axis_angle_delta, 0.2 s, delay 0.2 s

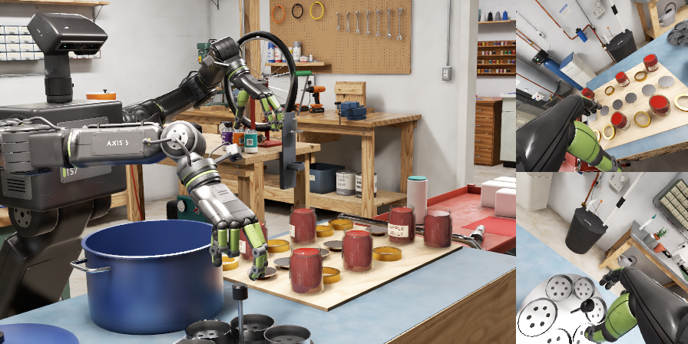R 718 -254 1043, 0 0 -100, 98 -19 0, 76, tips 15 1 124, 24 92 125, 6 92 126, -10 40 66, -21 39 60. L 366 351 1197, 0 0 -100, -100 0 0, 96, tips 15 12 123, 21 -106 124, 4 -106 125, -13 -107 122, -28 -104 102. Base. Camera 1327 -1119 1383, -54 83 -17, 84 54 -3

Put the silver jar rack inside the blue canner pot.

right position: 0.0 0.0 -0.6; gripper: 5.4; thumb: 0.0 1.3 0.0; index: 0.0 -1.2 0.0; middle: 0.0 -1.2 0.0; ring: 0.0 0.1 0.0; little: 0.0 0.0 0.0
base: 0.0 0.0 0.0
